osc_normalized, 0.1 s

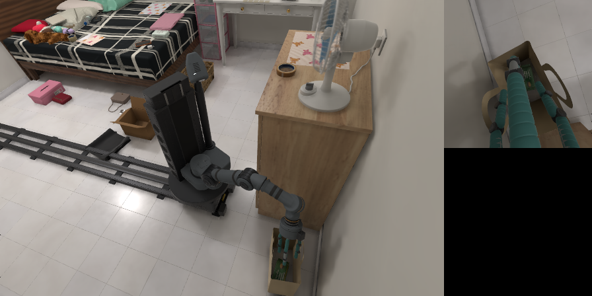R 767 -64 370, 28 -40 -87, -65 -75 14, 77. Base. Camera 910 -489 1632, -52 41 -75, 69 72 -9

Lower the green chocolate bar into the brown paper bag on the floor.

[0.000, 0.004, 0.132, -0.047, -0.030, 0.003, -0.21, 0.000, 0.000, 0.000]
